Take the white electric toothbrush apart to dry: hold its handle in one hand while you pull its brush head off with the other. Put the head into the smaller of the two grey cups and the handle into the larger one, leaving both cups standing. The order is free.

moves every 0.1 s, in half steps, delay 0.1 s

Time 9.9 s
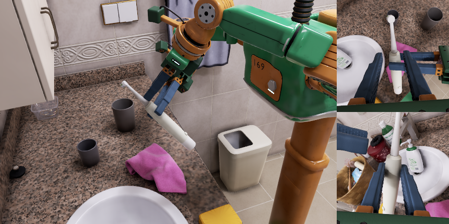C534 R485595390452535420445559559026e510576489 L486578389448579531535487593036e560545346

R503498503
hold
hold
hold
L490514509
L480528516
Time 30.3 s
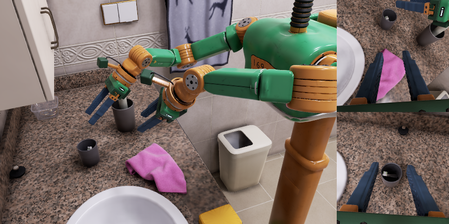C534 R434618425430566473464500593050e510595476 L477606399441570541516461591034e554555345

hold
hold
hold
hold
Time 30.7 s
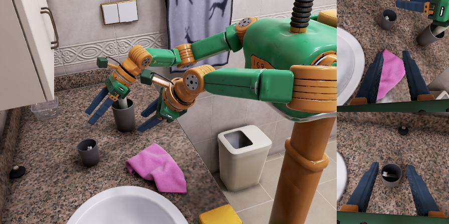C534 R434618425430566473463500593050e510595476 L477606399441570541516461591034e554555345

done
